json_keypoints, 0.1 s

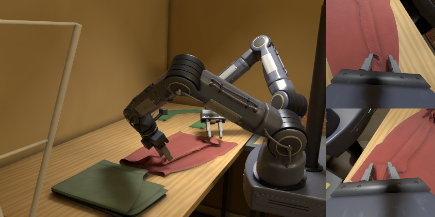R 349 -215 52, -29 62 -73, 91 42 0, 40. L 466 84 46, -32 -46 -82, -81 58 -1, 43. Base. Camera 50 1183 507, 36 -91 -23, -93 -37 3
{"right": {"points": [383.3, -289.7, 139.0, 321.2, -228.0, 51.6, 375.8, -202.7, 51.4]}, "left": {"points": [505.2, 139.7, 144.6, 440.5, 102.4, 45.5, 492.2, 65.5, 45.9]}, "base": [0.0, 0.0, 0.000]}

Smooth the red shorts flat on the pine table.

{"right": {"points": [383.7, -279.8, 150.3, 323.0, -228.0, 55.0, 382.2, -200.7, 54.4]}, "left": {"points": [505.1, 132.3, 151.4, 442.9, 100.8, 48.4, 496.1, 62.7, 48.6]}}
